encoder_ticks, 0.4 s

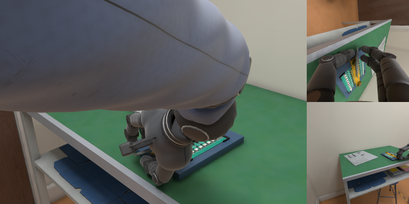R joints 83 70 -110 108 -32 28 45, 653 -286 819, 4 77 -64, 4 64 77, 16, tips 0 -20 177, 15 19 178, -15 19 178. Torso joints 686. Camera 390 -819 1189, 43 80 -41, 87 -50 -5
2989,2846,801,3281,1685,2361,2560,16,0,-20,177,15,19,178,-15,19,178,686

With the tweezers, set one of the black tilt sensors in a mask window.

2989,2847,802,3282,1686,2359,2560,9,0,-14,177,15,14,178,-15,14,178,686
